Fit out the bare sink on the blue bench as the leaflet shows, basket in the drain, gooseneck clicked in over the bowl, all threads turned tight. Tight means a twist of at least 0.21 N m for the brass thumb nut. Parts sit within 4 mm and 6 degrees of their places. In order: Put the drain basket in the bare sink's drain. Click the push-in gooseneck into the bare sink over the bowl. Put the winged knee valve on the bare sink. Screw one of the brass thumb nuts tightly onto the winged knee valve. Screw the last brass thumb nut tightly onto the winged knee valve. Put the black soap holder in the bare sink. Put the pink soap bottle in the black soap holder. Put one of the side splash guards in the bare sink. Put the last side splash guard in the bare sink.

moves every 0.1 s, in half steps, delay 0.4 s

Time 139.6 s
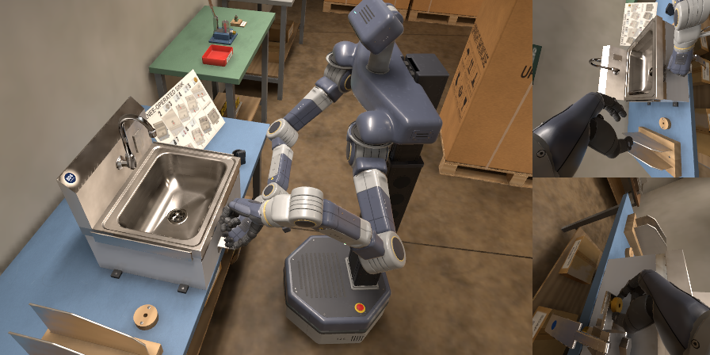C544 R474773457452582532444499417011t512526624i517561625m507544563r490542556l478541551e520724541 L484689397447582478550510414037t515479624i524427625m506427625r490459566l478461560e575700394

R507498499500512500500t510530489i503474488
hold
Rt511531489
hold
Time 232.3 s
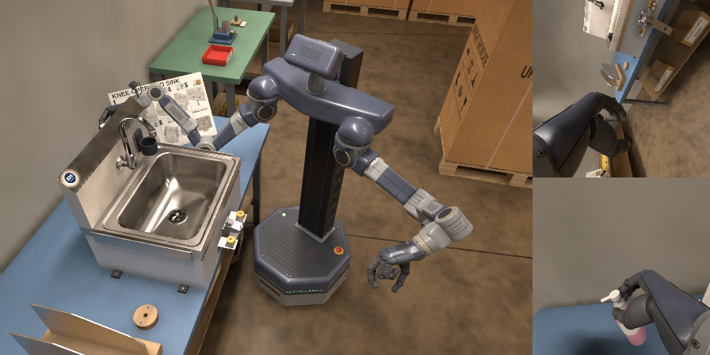C544 R355729554468550420407500537014t515533624i523559624m506565625r490543556l478542551e441767572 L583733391479582446597510478037t515479624i524427625m506427625r490459566l478461560e632739468

R516490512
hold
hold
hold
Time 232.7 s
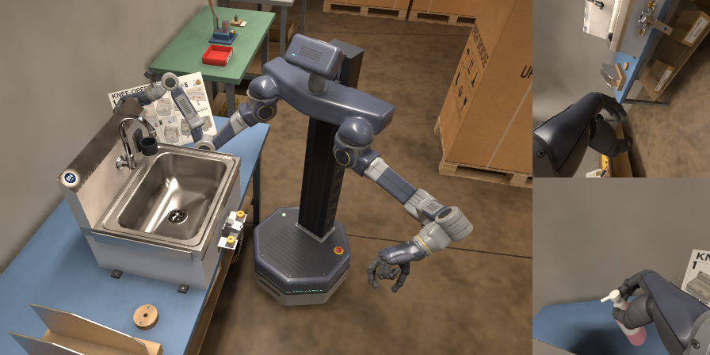C544 R367723561468550420407500537014t515533624i523559624m506565625r490543556l478542551e441767574 L583733391479582446597510478037t515479624i524427625m506427625r490459566l478461560e632739468

hold
R502492501 L502494501
R502482501e499488506 L502484501e499486497
R501474503e501476507 L499474502e498474499
R500466504e502466501 L501464503e500464500
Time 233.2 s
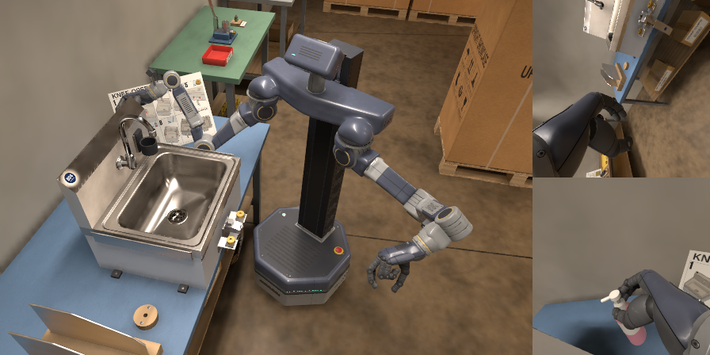C544 R368723562468550419407500536014t515533624i523559624m506566625r490543556l478542551e440766574 L583733391479582446597510478037t515479624i524427625m506427625r490459566l478461560e632739468

R501458503e498460499 L501458503e498460499
R502448501e494452499 L501450503e497454496
R502450501e496454500 L501450503e497454496
R501456503e500458500 L501456503e499458497
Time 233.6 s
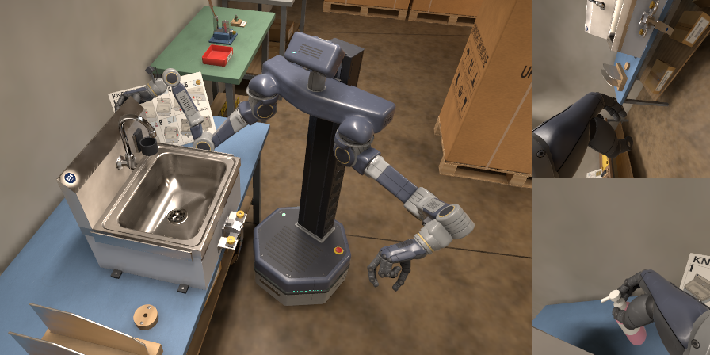C544 R368719561468550419407500536014t515533624i523559624m506566625r490543556l478542551e440763575 L583730391479582446597510478037t515479624i524427625m506427625r490459566l478461560e631735467

R501458503e500458500 L501458503e498458499
R501456503e501458498 L501456503e498458499
R501456503e501458498 L502456501e498458499
R501456503e501458498 L502458501e498458499
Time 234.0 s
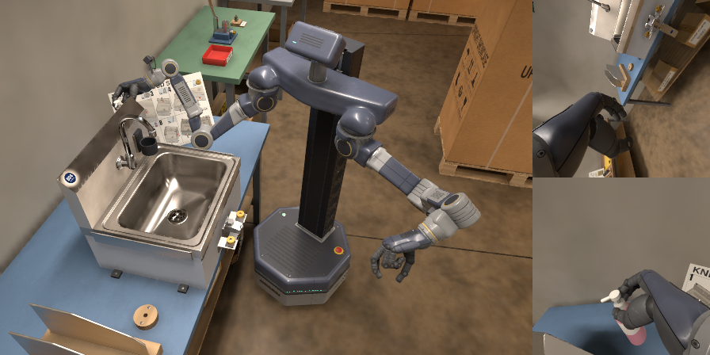C544 R368709561468550419407500536014t515533624i523559624m506566625r490543556l478542551e439753575 L583719391479582446597510478037t515479624i524427625m506427625r490459566l478461560e631725467

R502456501e500458500 L501458503e500458500
R502456501t501519493i499495498m499487494e500458500 L501456503e500458500
R503456504e500458500 L501456503e498458499
R503456504e501458498 L501456503e498458499
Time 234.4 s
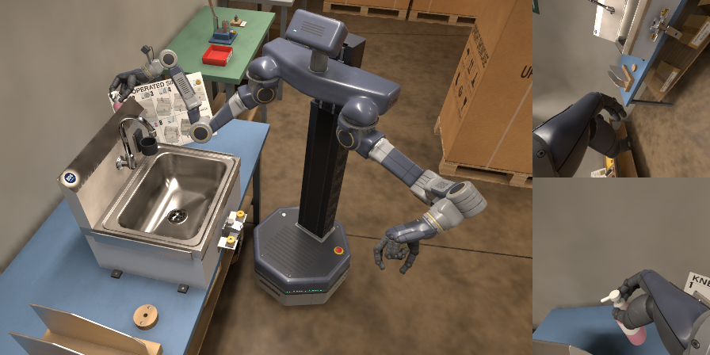C544 R368699562468550419407500536014t515533624i523559624m506566625r490543556l478542551e439744575 L583710391479582446597510478037t515479624i524427625m506427625r490459566l478461560e631716467

R501458503e501458498 L501458503e498458499
R501456503e500458500 L501456503e498458499
R501456503e498458499 L501456503e498456499
R501460503e500460500 L501460503e498460499
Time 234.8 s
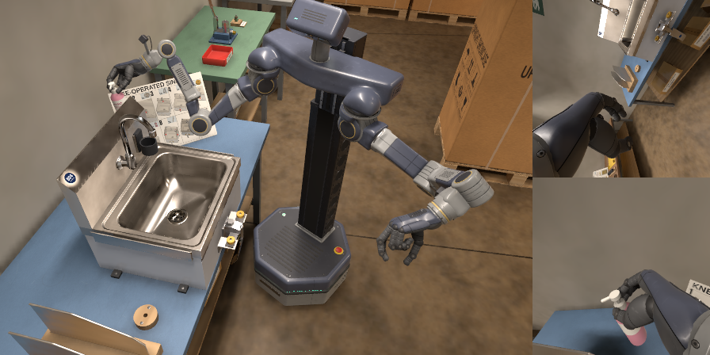C544 R368690561468550419407500536014t515533624i523559624m506565625r490543556l478542551e439734575 L583700391479582446597510478037t515479624i524427625m506427625r490459566l478461560e631706467

R501460503e501460498 L502460501e498460499
R501456503e500458500 L502458501e498458499
R501458503e500460500 L501458503e500458500
R503464504e503466499 L501464503e500464500
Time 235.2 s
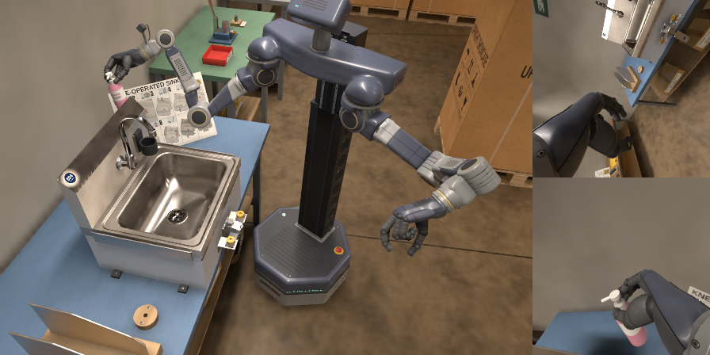C544 R368680561468550419407500536014t515533624i523559624m505565625r490543556l478542551e439725575 L583691391479582446597510478037t515479624i524427625m506427625r490459566l478461560e631697467

R503474504e507472499 L501474503e499472502
R501484503 L501484503
hold
hold
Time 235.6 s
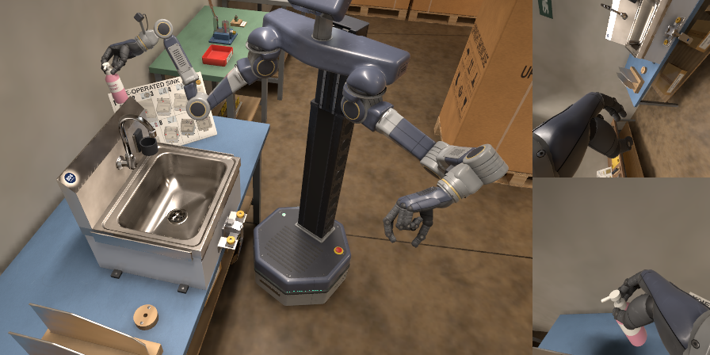C544 R368671561468550419407500536014t515533624i523559624m505565625r490543556l478542551e439716575 L583682391479582446597510478037t515479624i524427625m506427625r490459566l478461560e631688467

hold
hold
hold
R502496501
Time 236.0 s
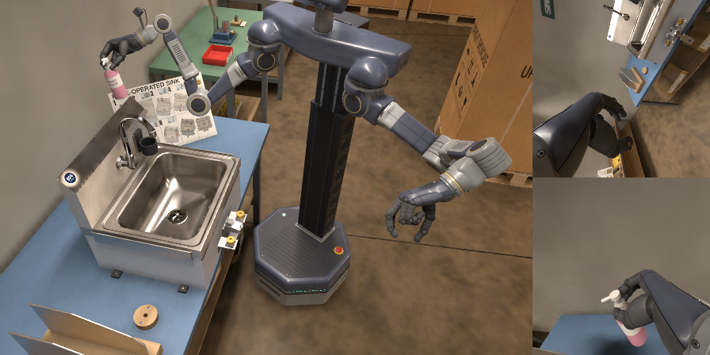C544 R368668562469550419407500536014t515533624i523559624m505565625r490543556l478542551e440712575 L583678391479582446597510478037t515479624i524427625m506427625r490459566l478461560e631684467

R503496499 B500500499
R502498496 B500500498
R502498496 B500500497
R501498494500498500500 B500500497
R502498492 B500500496
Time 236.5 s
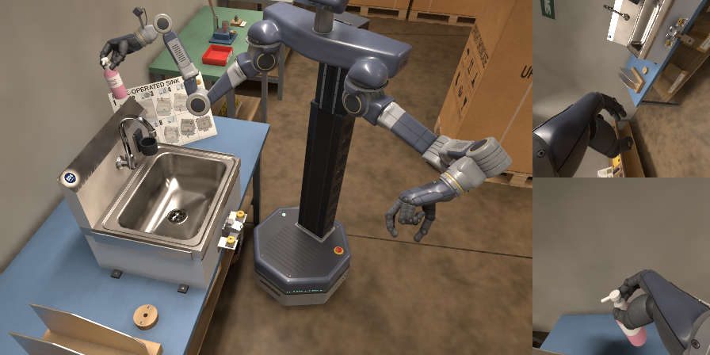C544 R368668561468550419407500536014t515533624i523559624m505565625r490543556l478542551e440712575 L583678391479582446597510478037t515479624i524427625m506427625r490459566l478461560e631684467

R503498490500498500500 B500501494
R502498487500498500500 B501501493
R501498485500496500500t501518494i500495499m500486494 B501500493
R502498483 B500500493
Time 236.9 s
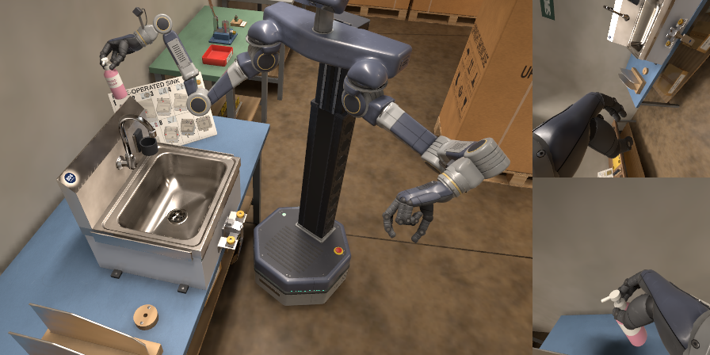C544 R368668561468550419407500536014t515533624i523559624m505565625r490543556l478542551e440712575 L582678391479582447597510477037t515479624i524427625m506427625r490459566l478461560e631684467

R502498483498496499500 B500501491
R504498482498496499500 B500501490
R503498479500496500500 B501501490
R502498477500496500500 B501501489
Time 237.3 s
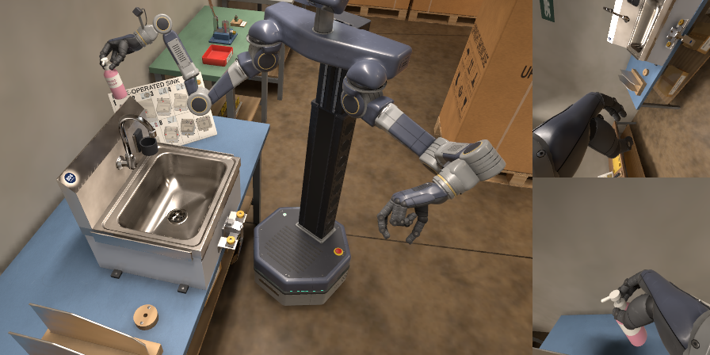C544 R368668561468550420407500536014t515533624i523559625m506565625r490543556l478542551e441712576 L578678390478582447596510475037t515479624i524427625m506427625r490459566l478461560e629684465

R501498474500496500500 B500500488
R501498471500494500500 B500500487
R502498472499494502500 B501501487
R503498470499494502500 B501501486
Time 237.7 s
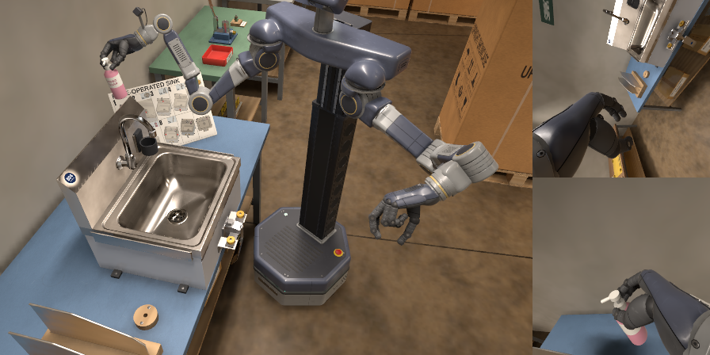C544 R369668561469550419407500536014t514533624i524558625m506565625r490543556l478542551e442712577 L573678389476582448595510472037t515479624i524427625m506427625r490459566l478461560e626684462

R503498466500494500500 B501501485
R503498466500494500500 B501501485
R502498463500494500500 B500501484
R502498463500494500500 B500501483
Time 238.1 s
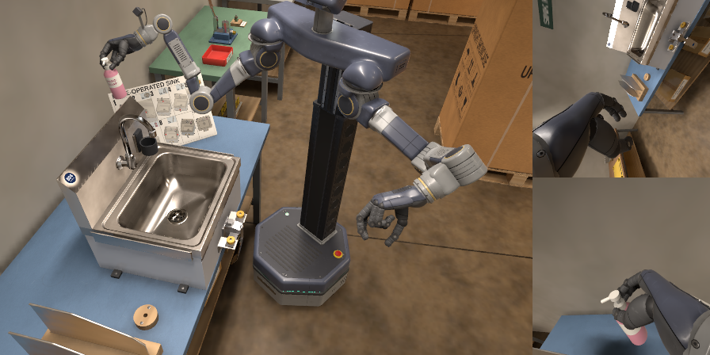C544 R368668561468550419407500536014t514533624i524558625m506565625r490543556l478542551e442712579 L565678388474582449594510468037t515479624i524427625m506427625r490459566l478461560e622684459

R504496464500494500500 B501501482
R503498462500492500500 B501501482
R501500456500492500500 B501501482
R503498457500492500500 B501501481
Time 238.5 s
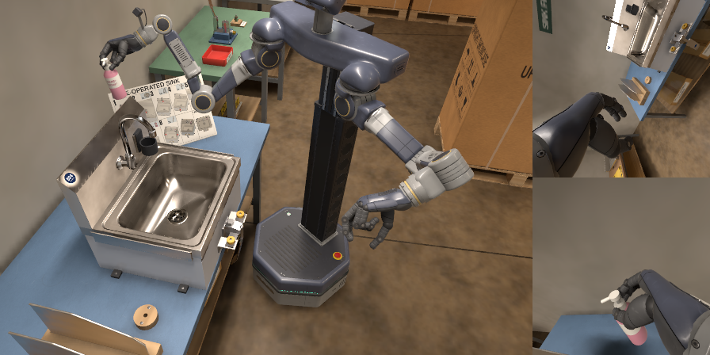C544 R368668561468550419407500536014t514533624i524558625m506565625r490543556l478542551e444712581 L556678387472582450593510463037t515479624i524427625m506427625r490459566l478461560e616684456

R506496456500492500500 B501502480
R504498455498492499500 B501502480
R505498453498492499500 B501501479
R503496453499492502500 B501501479
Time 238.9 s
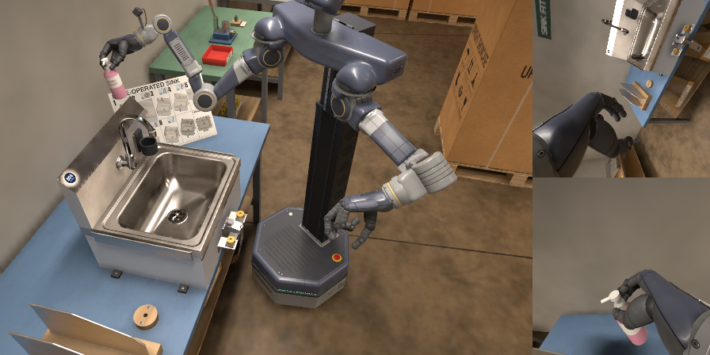C544 R368668561469550420407500536014t514533624i524558625m506565625r490543556l478542551e445712583 L546678387469582452590510458037t515479624i524427625m506427625r490459566l478461560e610684452

R502498454499492502500 B501501478
R503500453500492500500 B501501478
R504498451500492500500 B501502478
R505496449500490500500 B501502477
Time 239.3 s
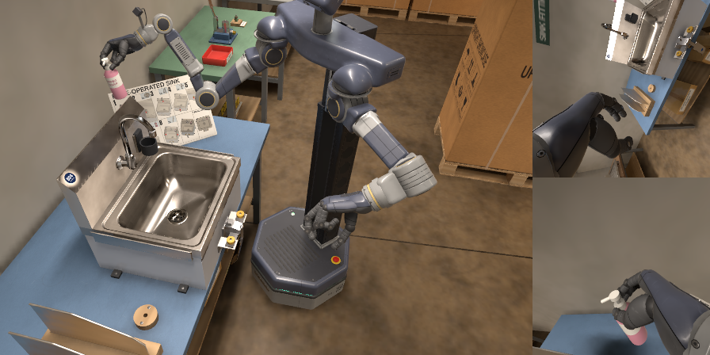C544 R368668561469550419407500536014t514533624i524558625m506565625r490543556l478542551e447711585 L534678386466582454587510452037t515479624i524427625m506427625r490459566l478461560e602684448

R506498447500490500500 B501501477
R503498448500492500500 B501501477
R503498448500492500500 B501502476
R503498448500490500500 B501502476
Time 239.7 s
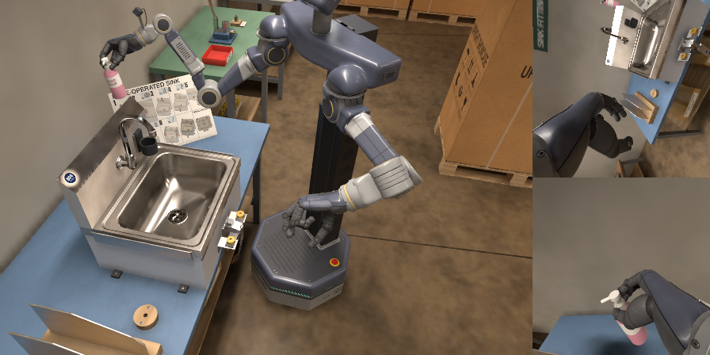C544 R368668562468550420407500537014t514533624i524558625m506565625r490543556l478542551e449710588 L522678388463582456584510447037t515479624i524427625m506427625r490459566l478461560e594684444

R505498444498490499500 B501501476
R507498445497490501500 B501501476
R506498447499490502500 B501502476
R504498446500490500500 B501502476
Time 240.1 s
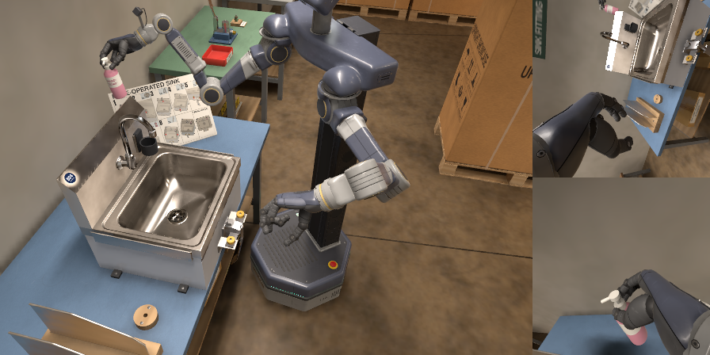C544 R368668562468550420407500537014t514533624i524558625m506565625r490543556l478542551e451709590 L509678390459582459580510440037t515479624i524427625m506427625r490459566l478461560e585684440

R504496446500490500500 B501501475
R505498444500490500500 B501501475
R504500446500492500500e500494487 B501502476
R504498446500492500500 B501502476
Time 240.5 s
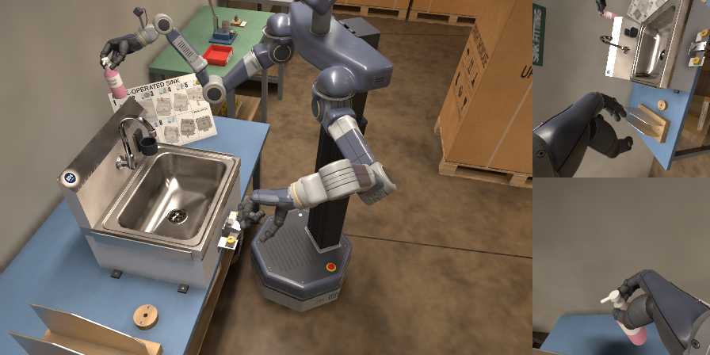C544 R368668562468550419407500537014t514533624i524558625m506565625r490543556l478542551e453709592 L495678393457582463575510435037t515479624i524427625m506427625r490459566l478461560e575684437

R505496444500490500500 B501501475
R505496444499490502500 B501501475
R505498449499490502500 B501502476
R506498447498490499500 B501502476
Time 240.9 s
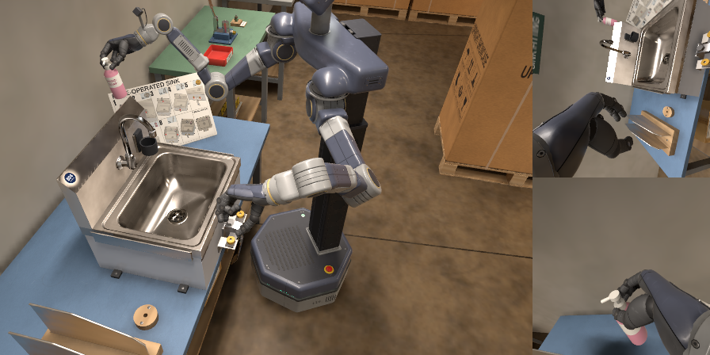C544 R368668562468550420407500537014t514533624i524558625m506565625r490543556l478542551e455707595 L482678397454582466570510429037t515479624i524427625m506427625r490459566l478461560e565684435

R505498444498490499500 B501501476
R505498444500490500500 B501501476
R505498449500492500500 B501502476
R504498451500492500500 B501502477
